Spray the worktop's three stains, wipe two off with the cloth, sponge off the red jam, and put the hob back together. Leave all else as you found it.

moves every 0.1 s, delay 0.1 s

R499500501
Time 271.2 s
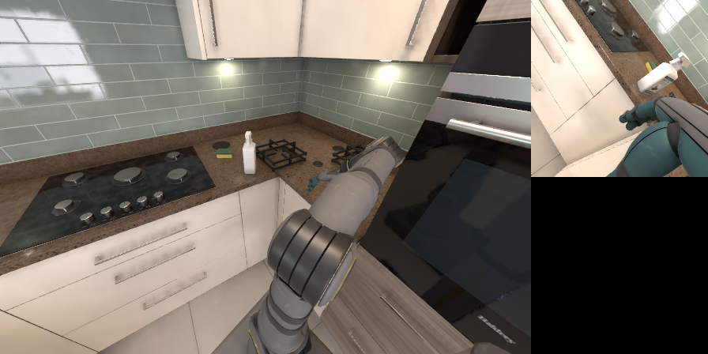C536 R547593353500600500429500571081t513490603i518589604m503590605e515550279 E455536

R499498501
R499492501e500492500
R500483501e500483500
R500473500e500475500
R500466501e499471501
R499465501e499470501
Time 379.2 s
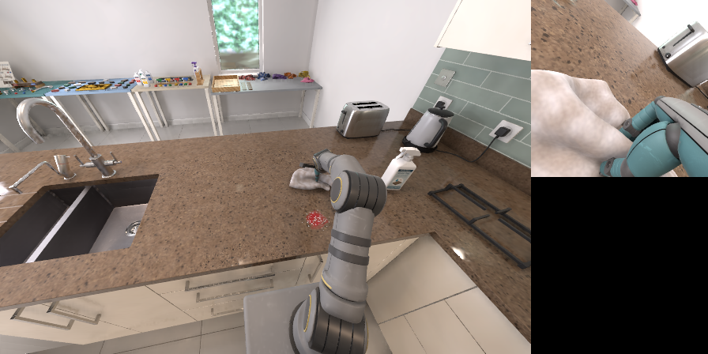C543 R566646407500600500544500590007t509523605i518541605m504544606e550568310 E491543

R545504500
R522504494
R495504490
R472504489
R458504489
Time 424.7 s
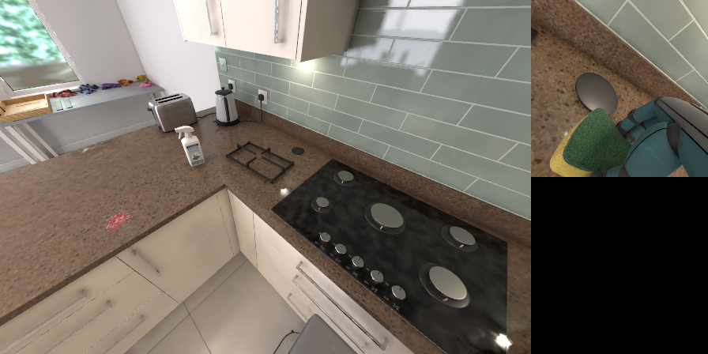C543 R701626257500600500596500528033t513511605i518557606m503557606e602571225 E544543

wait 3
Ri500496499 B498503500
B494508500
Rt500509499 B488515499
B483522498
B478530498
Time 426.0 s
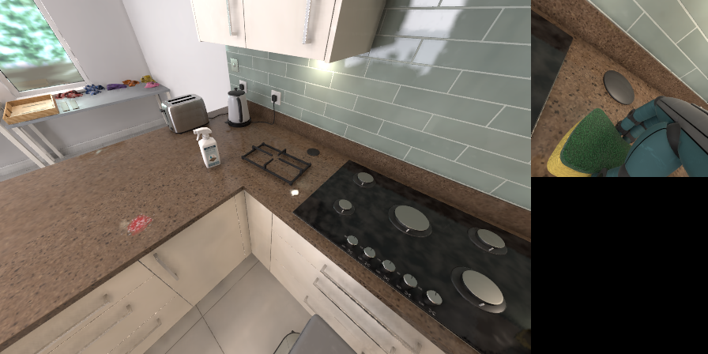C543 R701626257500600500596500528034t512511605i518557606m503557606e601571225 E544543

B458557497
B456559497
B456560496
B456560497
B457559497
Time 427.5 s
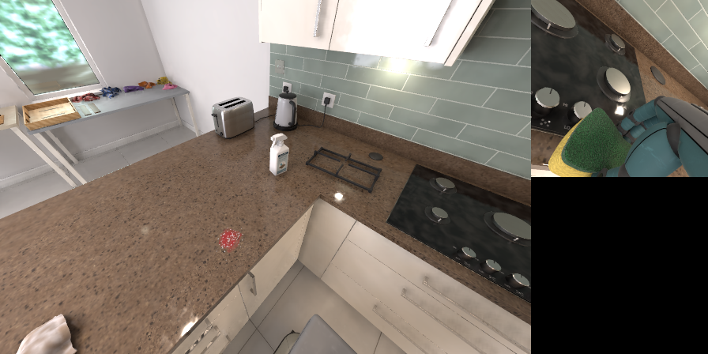C543 R701625257500600500596500528034t512511605i518557606m503557606e602571225 E544543

hold
hold
hold
hold
hold
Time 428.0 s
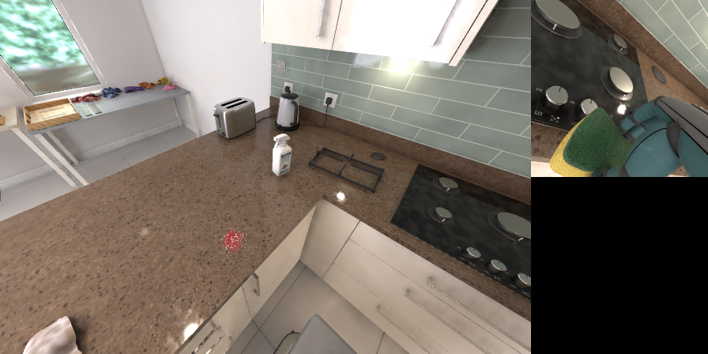C543 R701626257500600500596500528034t512511605i518557606m503557606e602571225 E544543

R486500509500494500500
R471501519500489500500
R454501529500482500500
R443501536500478500500
R437502540500476500500
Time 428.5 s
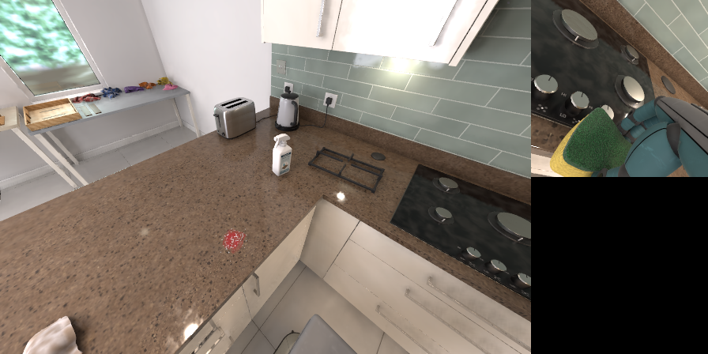C543 R692626262500600500592500539034t512511605i518557606m503557606e598567224 E544543

R435502541500475500500
R433503541500475501500
R433503541500475501500
R432502540500475501500
R432502539500475501500
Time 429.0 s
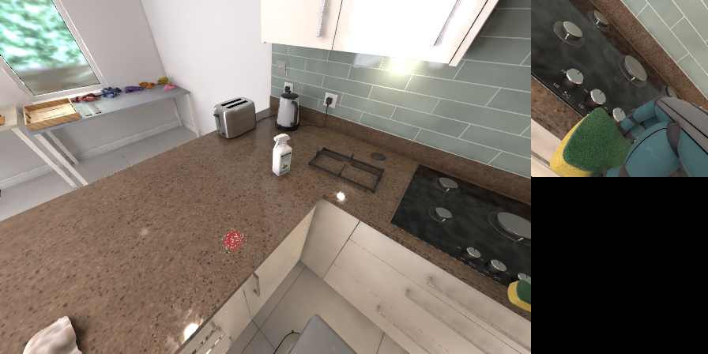C543 R668627278500600500575499566034t512511605i518557606m503557606e586557221 E544543

R431502538500475500500
R431502537500476500500
R430503536500476501500e478491499
R430503535500476501500e480492499
R429503534500476501500e481493500
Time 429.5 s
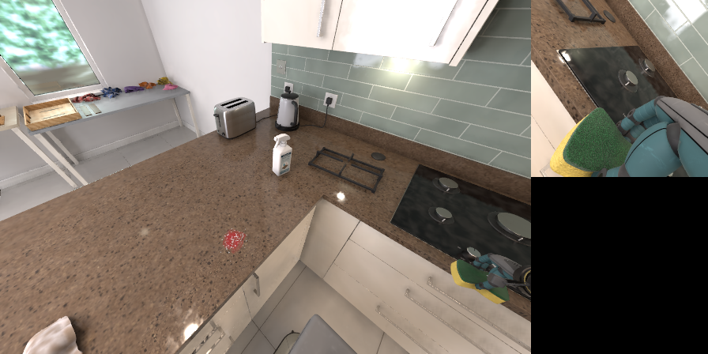C543 R641628292501600500550499587034t512511605i518557606m503557606e576552220 E544543

R429502532500476501500
R428502530500476500500
R428502529500475500500
R427503527500475500500
R427503526500475501500
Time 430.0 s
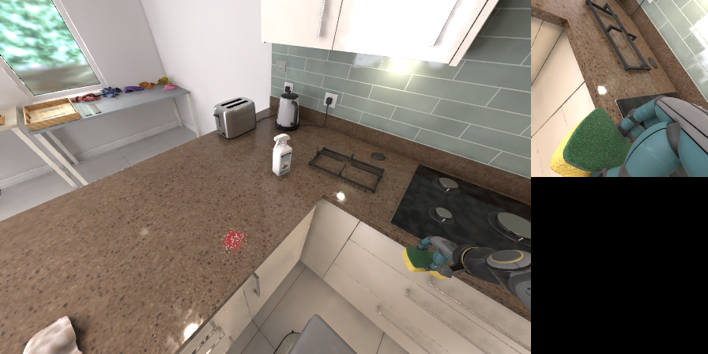C543 R614629304501600500520500598034t512511605i518557606m503557606e568549221 E544543

R426503523500476501500
R425502521500476501500
R425502519500476501500
R424502518500475501500
R424502516500475501500
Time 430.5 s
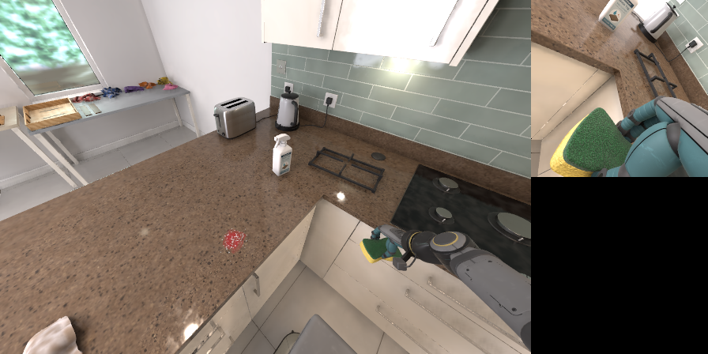C543 R582630313500600500485500599034t512511605i518557606m503557606e564548222 E544543

R424502514500475500500
R423502512500475500500
R423502511500474500500
R423502509500474501500
R423502508500474501500
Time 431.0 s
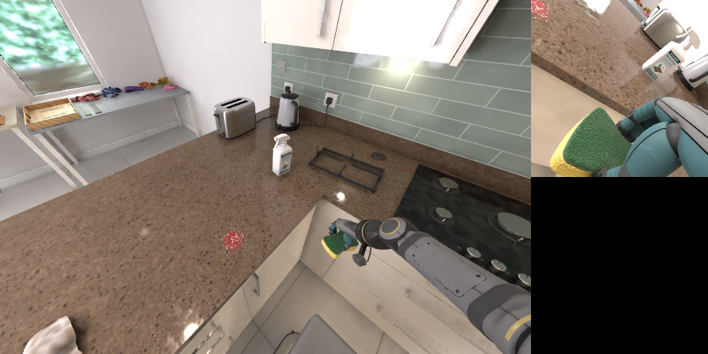C543 R556631318501600500456501590034t512511605i518557606m503557606e563548225 E544543

R423502507500473501500
R423502505500473501500
R424502504500473501500
R426503503500473500500
R427503502500473500500
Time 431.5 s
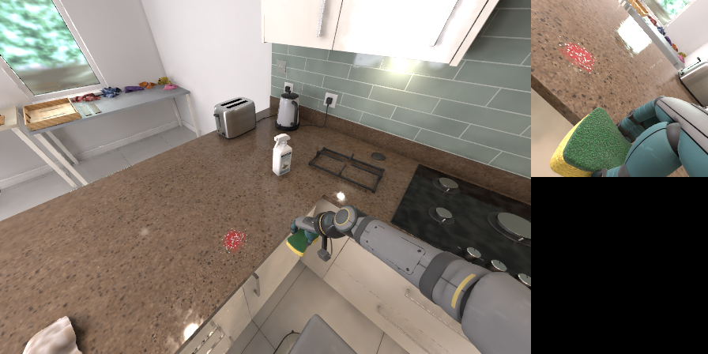C543 R527632320500600500428500570034t512511605i518557606m503557606e565549235 E544543

R429503501500472500500
R432503501500472500500
R435503501500473501500
R441503500500475500500
R448502500500477501500
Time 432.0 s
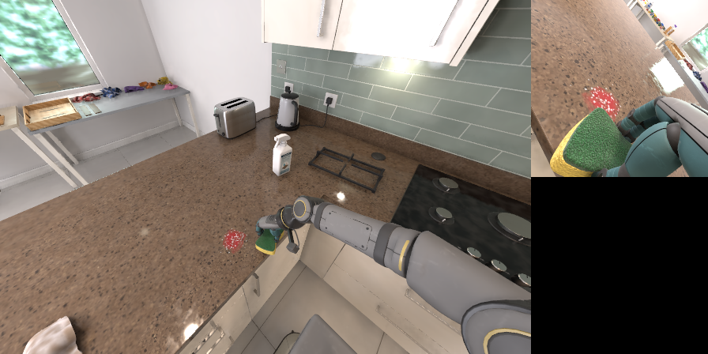C543 R500633321500600499408501540034t512511605i518557606m503557606e566555251 E544543

R464502499501484500500
hold
hold
hold
R500499500
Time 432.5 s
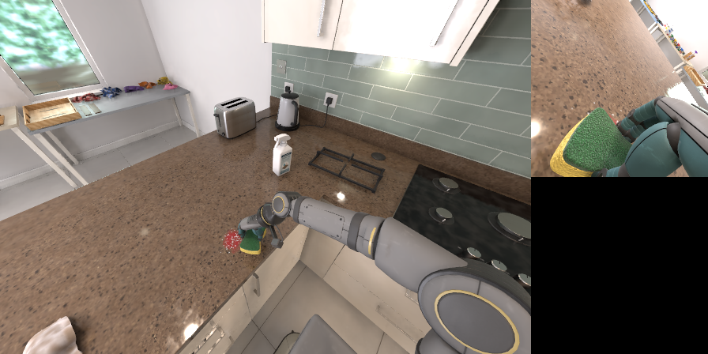C543 R489634321501600500403501523034t512511605i518557606m503557606e562561260 E544543

hold
R501501500
R501514500
R501529499
R501538499
R500539500
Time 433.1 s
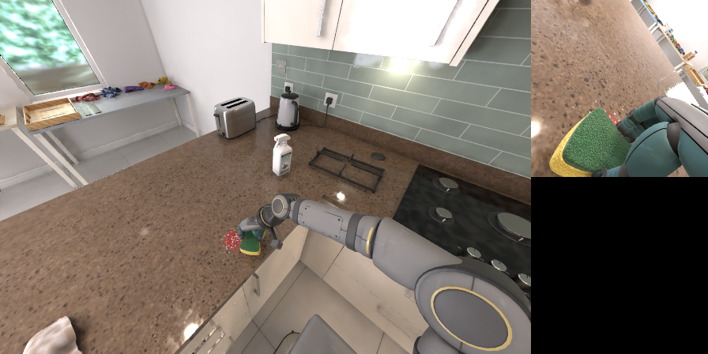C543 R489638321501600500403501523034t512511605i518557606m503557606e563563263 E544543

R491531502
R480521504
R469511507
R462505508i500496500
R458502510
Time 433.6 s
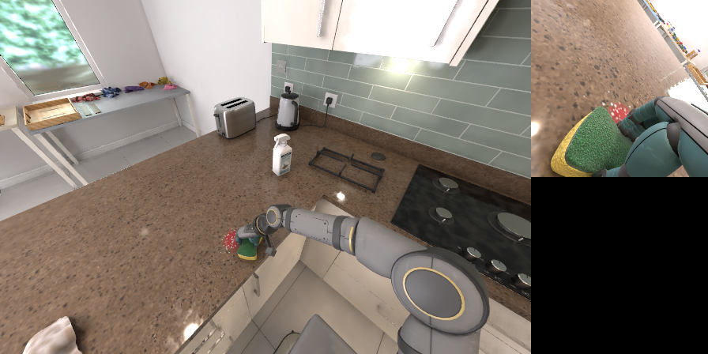C543 R483648322501600500403501523035t512510605i518557605m503556606e557568269 E544543

R457501510
R456501510
R455501510500500501500
R455501510
R456500511
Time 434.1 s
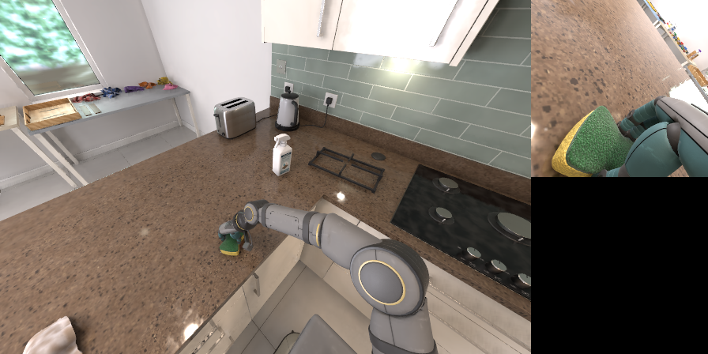C543 R468648326501600500403501523035t512509605i518557606m503556606e547572273 E544543

R460500514
R467500518
R484501522
R502501523
R521501516
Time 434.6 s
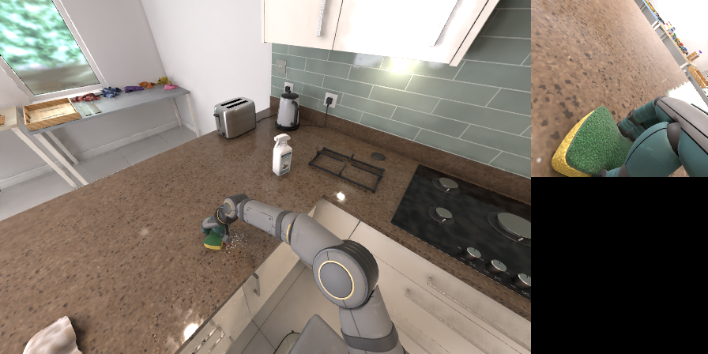C543 R454648331500600500403501523035t512510605i518557606m503556606e535581277 E544543

R534501507t500510500
R542500498
R546500493
R548500490
R548500489
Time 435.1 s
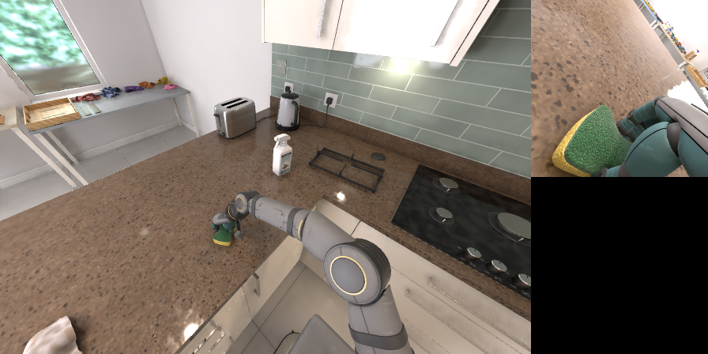C543 R464648334500600500403500523034t513511605i518558606m503557606e543579277 E544543

R548501489
R547501488
R547501488
R546497489
R537481491
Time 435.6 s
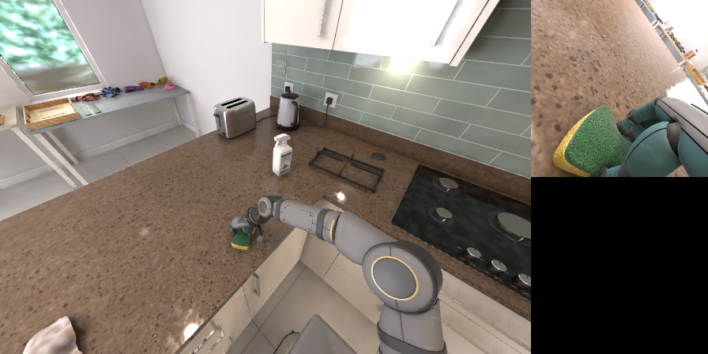C543 R481648330500600501403500523034t513511605i518558606m503557606e556572273 E544543

R527463494
R514450496
R507449498
R503463499
R502478499
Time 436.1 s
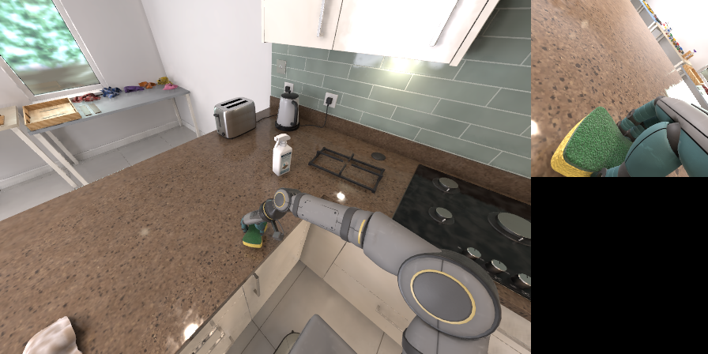C543 R490636328500600500403500523035t513510605i518558606m503557606e562565266 E544543

hold
hold
hold
hold
hold
hold
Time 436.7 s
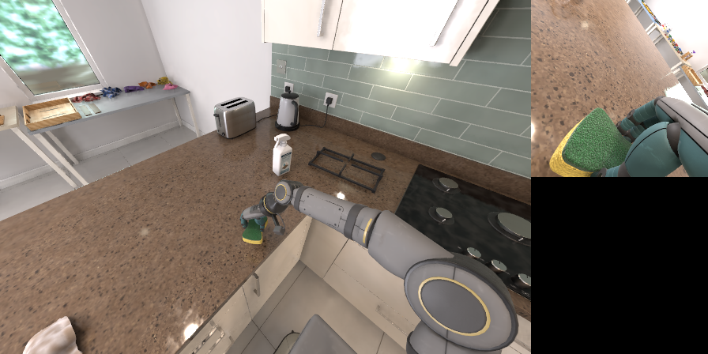C543 R490631328500600500403500523035t513510605i518558606m503558606e562564264 E544543

hold
R502499499
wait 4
R509497511500505500500
R518495522500511500500
R527493534500517500500
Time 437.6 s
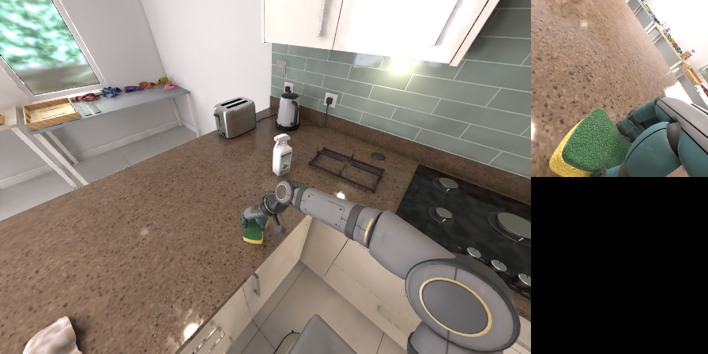C543 R492631329500600500403500525035t513510605i518558606m503558606e562563264 E544543

R532491541500521500500
R534490545500523500500
R535490546500523500500
R532491542500521500500
R528492535501518500500
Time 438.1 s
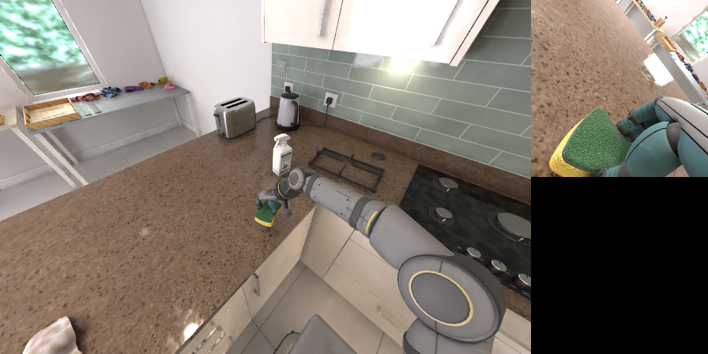C543 R503628345500600499413500550035t513510605i518558606m503558606e561565265 E544543

R519494524501513500500
hold
hold
hold
hold
